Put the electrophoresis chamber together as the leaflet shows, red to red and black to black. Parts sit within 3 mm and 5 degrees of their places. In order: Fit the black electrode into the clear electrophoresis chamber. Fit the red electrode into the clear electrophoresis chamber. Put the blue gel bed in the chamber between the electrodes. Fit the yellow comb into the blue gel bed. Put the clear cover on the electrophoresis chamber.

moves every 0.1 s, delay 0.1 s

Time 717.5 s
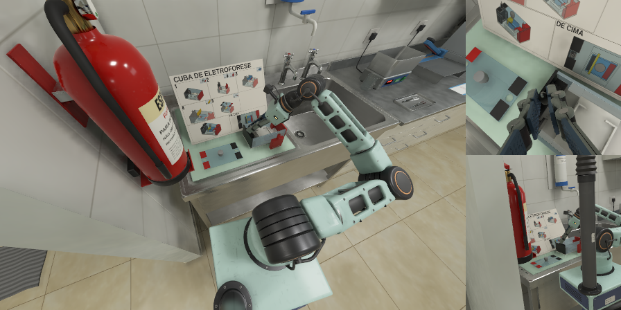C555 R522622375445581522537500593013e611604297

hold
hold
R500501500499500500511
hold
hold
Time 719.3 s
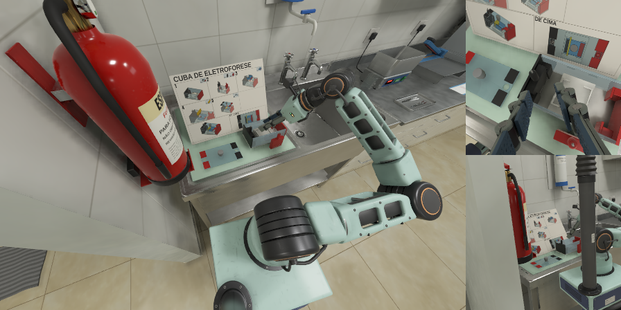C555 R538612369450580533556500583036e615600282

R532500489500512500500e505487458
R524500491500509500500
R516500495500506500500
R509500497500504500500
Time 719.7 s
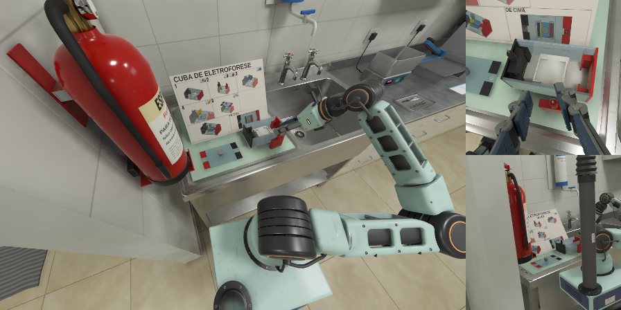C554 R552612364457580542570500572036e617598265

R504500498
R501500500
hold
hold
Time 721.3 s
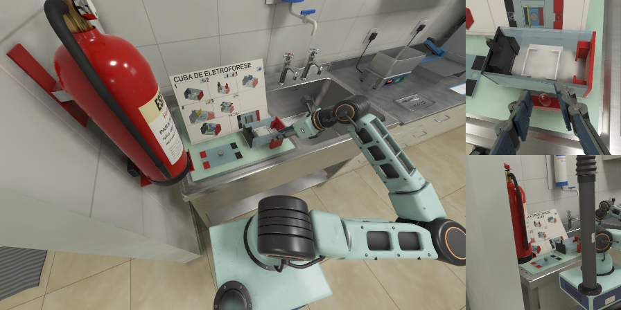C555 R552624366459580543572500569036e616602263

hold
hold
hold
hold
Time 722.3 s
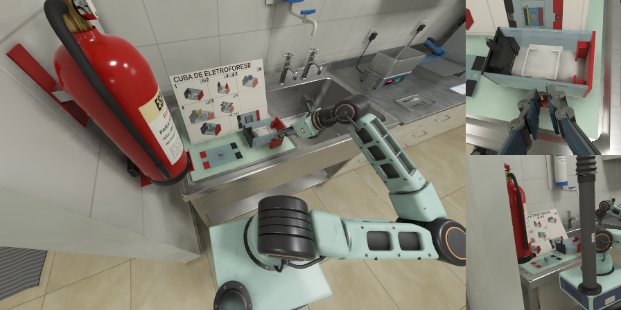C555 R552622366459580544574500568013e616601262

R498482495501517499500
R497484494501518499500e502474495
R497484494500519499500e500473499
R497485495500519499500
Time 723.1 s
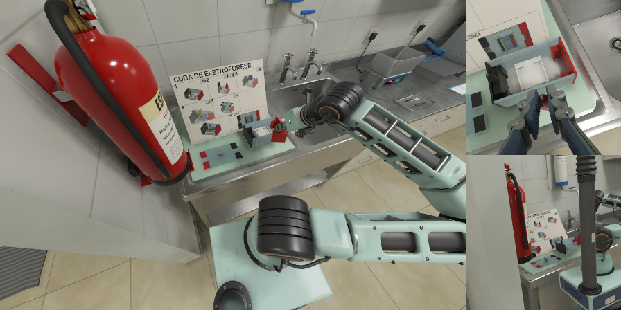C555 R550608361490581558597496522013e617575261

R498488502499519499500
R500491508499519499500
R501493512499520499500
R502496517500520499500
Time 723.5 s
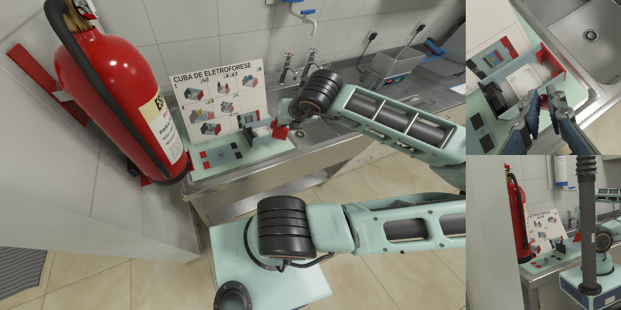C555 R549603362509582557600494493013e612557268

R503499521500519499500
R504500524499519499500e477471537
R504500525499519499500e475476539
R503500525499519499500
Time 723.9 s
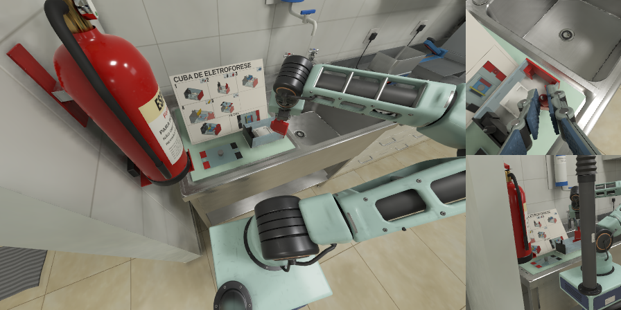C555 R550602371526582551593492464013e603542283

R504501524499519499500
R504501524499519499500
R504501524500518499500
R503500520500515498500
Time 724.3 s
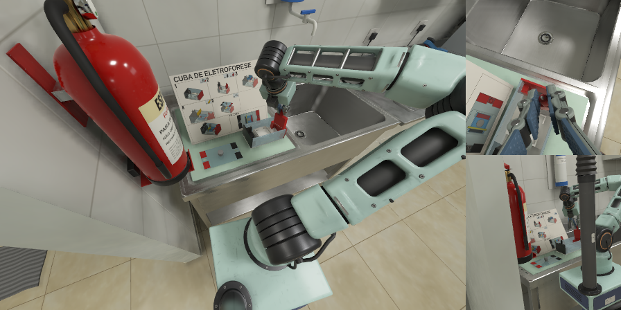C555 R552602382540583539579490439013e592534299

R502500515500512499500
R501500510500507500500
R502500506500504500500e496503509
R501499503501502499500e499503505
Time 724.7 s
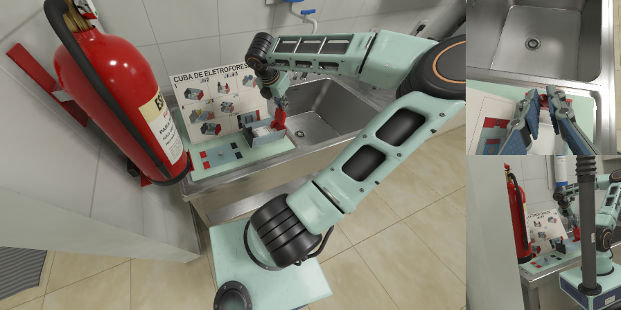C555 R553602389548582530566489426013e584532309

R500500501e499501502
R499500500500500500500
hold
R500501500
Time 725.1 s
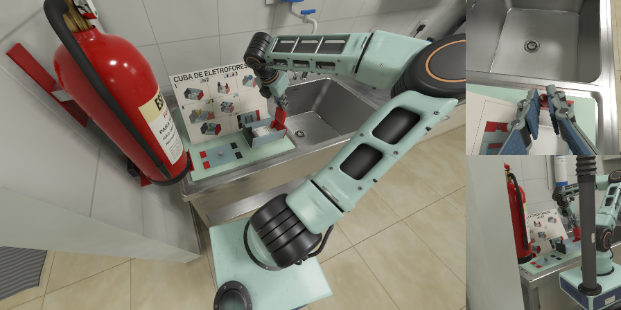C555 R553602390549582530564489424013e584533310

R502505500499500501500
R503509500
R502512500500500501500
R501513500
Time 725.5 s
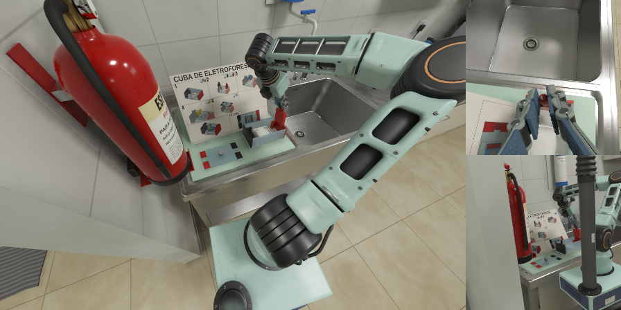C555 R554604390548583529565488424013e584534310

R503512501
R505509502
R504508501
R501507501
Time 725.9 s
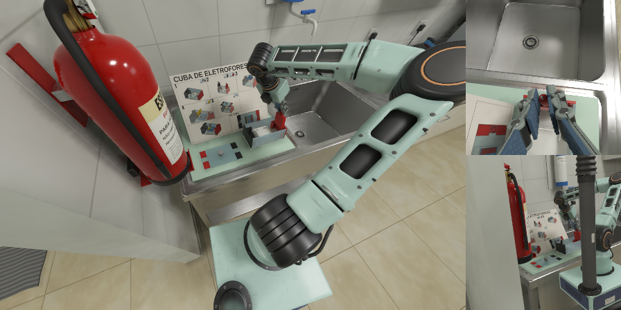C555 R555609390548583529565489424013e586535311

R499505502
R499504503
R499503503
R499502502
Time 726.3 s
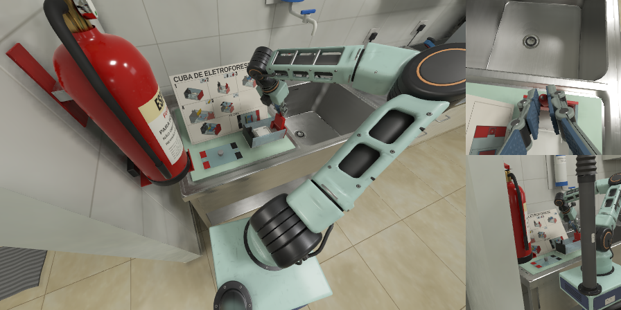C555 R555612391548583529565489424013e586536312

R500503499502500501500
R500507496505500502500e509504493
R501510494507500503500e512506490
R501512493507500503500
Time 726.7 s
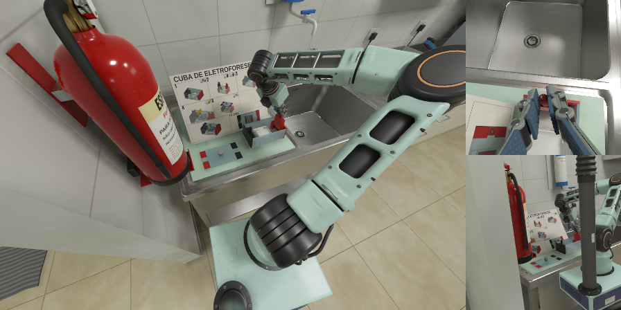C555 R555614390547582532565492424013e587537311

R501513495505500502500
R501513497
R500512499500500501500
R500509499
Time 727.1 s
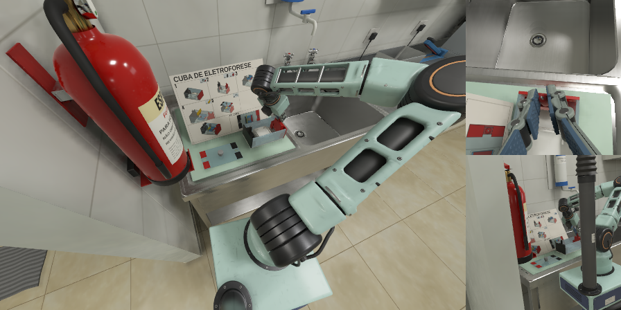C555 R556619388545581538565500424013e591539308

R500505499
R500503500
R500502500
hold
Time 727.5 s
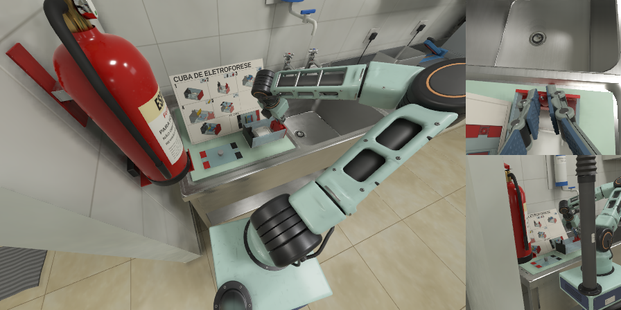C555 R556622388544581538565501424013e591540309

hold
R500502500500500500511
hold
hold
hold
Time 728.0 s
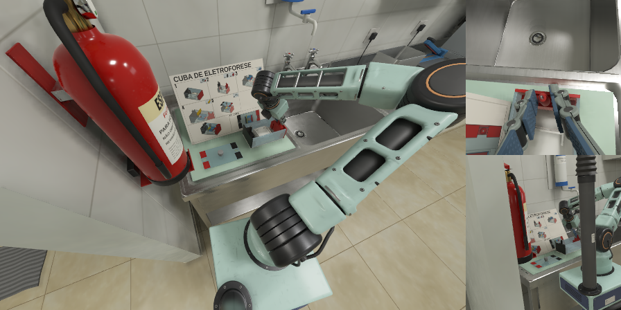C555 R556622388544581538565501424024e591540308

hold
hold
R500494500
R500488500
R500481500e500494494
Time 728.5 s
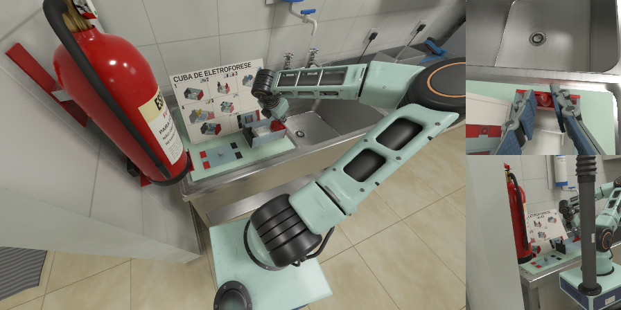C555 R556620388544581538565501424024e591540308

R500477500e499493494
R501480500e499493494
R500487500e498496496
R500494500
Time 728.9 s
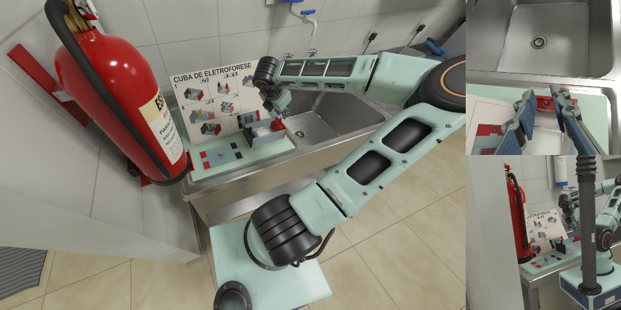C555 R556612388544581538565501424024e591537306

hold
hold
hold
B500499500
B500497500
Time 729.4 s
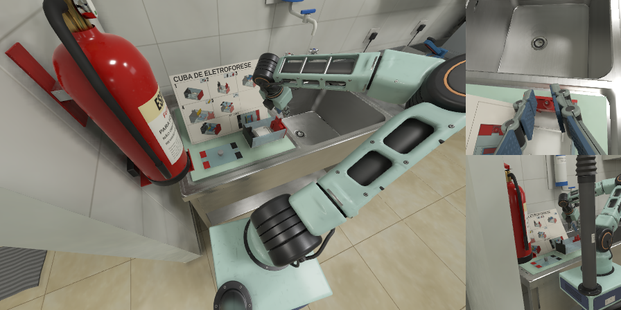C555 R556611388544581538565501424024e590536305

B501493500
B502489500
B502485500
B502481500
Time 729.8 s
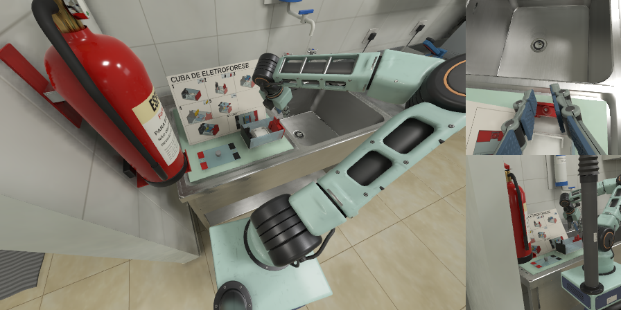C555 R556611388544581538565501424024e590536304

R500500500 B503478500
B504475500
B504472500
B504470500
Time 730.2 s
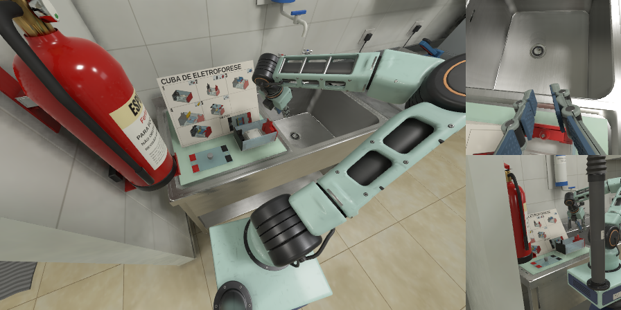C555 R556611388544581538565501424024e589536304

B504467500
B504466500
B505464500
B505463500
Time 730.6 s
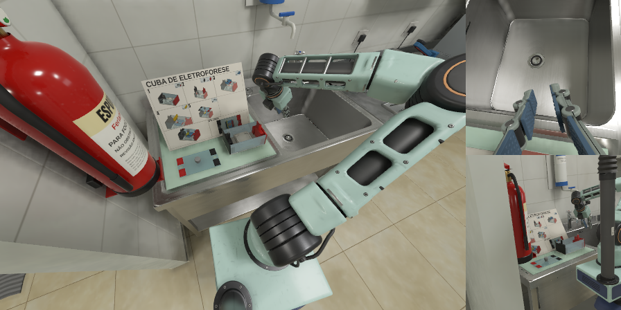C555 R556611388544581538565501424024e589536304

B505462500
B505462500
B505461500
B505462500
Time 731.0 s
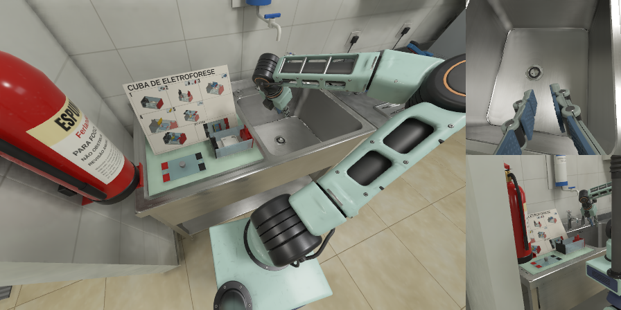C555 R556611388544581538565501424024e588536304

B505463500
B505464500
B505465500
B504467500
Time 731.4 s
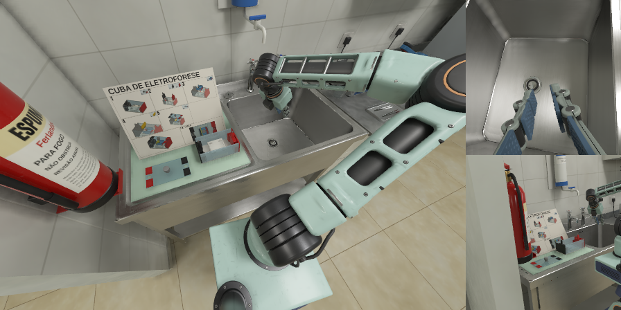C555 R556611388544581538565501424024e589536304

B504469500
B504472500
B504475500
B503478500
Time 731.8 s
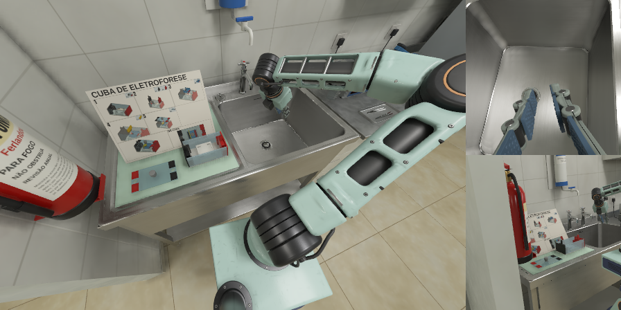C555 R556611388544581538565501424024e589536304

B502481500
B502485500
B502489500
B501493500
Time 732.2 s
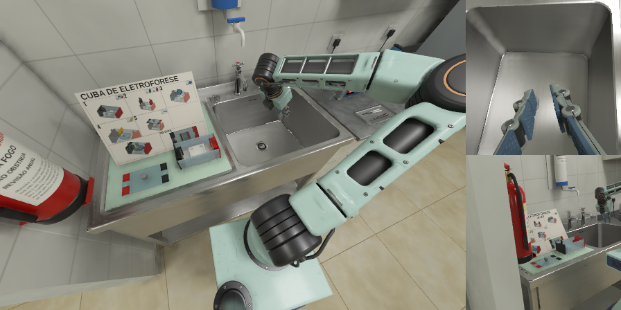C555 R556611388544581538565501424024e590536305

B500496500
hold
hold
R499500500500500500512
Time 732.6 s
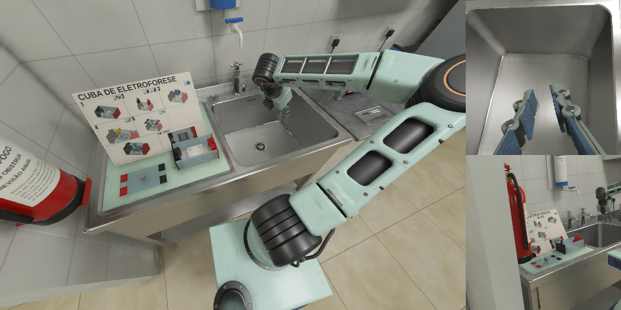C555 R556611388544581538565501424024e590536305

R497501502500499500500
R492502505500497500500
R485504510500494500500
R478506515500491500500
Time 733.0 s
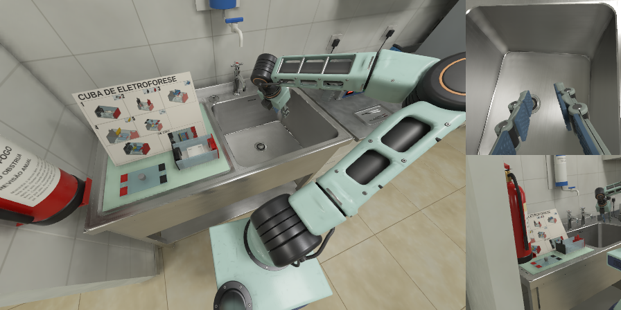C555 R553612390543581540567501426036e590537306

R470508520500488500500
R464510524500485500500e491512524
R460511526500483500500e491515525
R459511527500482501500e489514524
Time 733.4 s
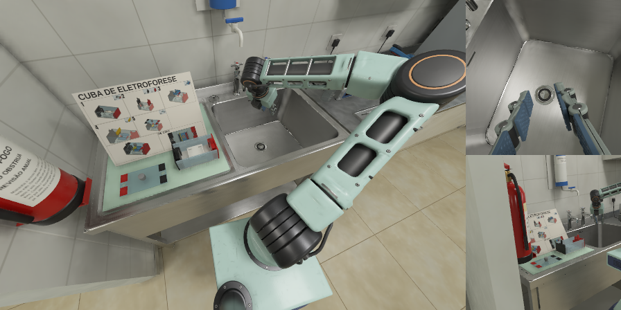C555 R540615399535581547580500440036e586540314

R458510527500482501500e488513523
R458509527500482500500e487514523
R458510526499482500500e486515523
R459509525499483501500e486515521
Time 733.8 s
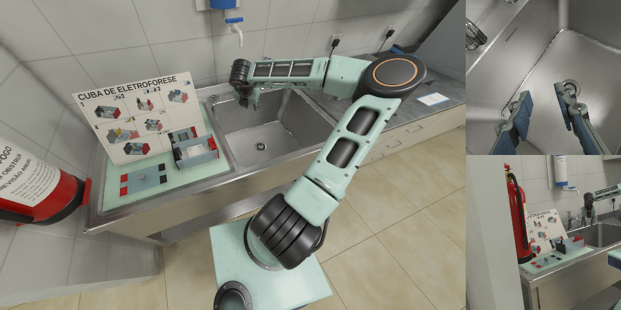C555 R521620411521582553593499463036e581545325

R459508525500483501500e487515519
R460508524500482501500e486515518
R460507523499482500500e485515518
R461506522499483500500e485516517
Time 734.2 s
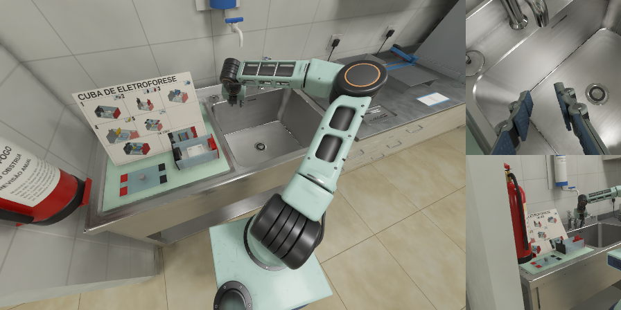C555 R504624421507583555599500489036e574552335

R462506521499483501500
R463505520499482501500
R464504519498482500500
R465503518498483500500
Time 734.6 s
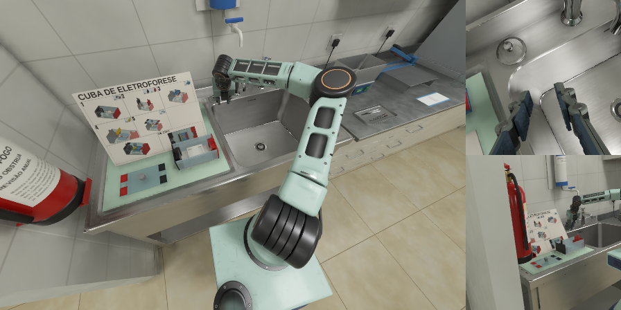C555 R487626431492584553599500515036e566559342

R466502516498483500500
R467501515498483500500e478517513
R469501512498483499500e478518512
R470500511498483499500
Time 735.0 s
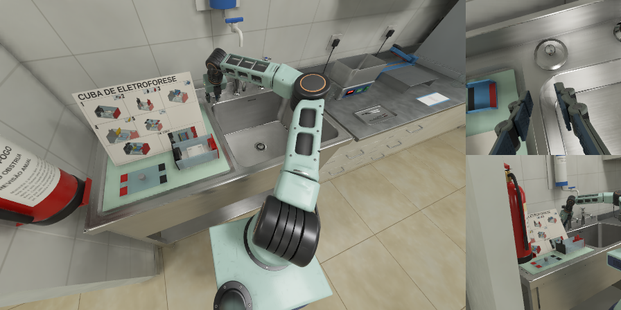C555 R472627438480587546592500540036e556565349

R472499509498483499500
R474499507498483499500
R476497505499483498500
R477497503499483498500
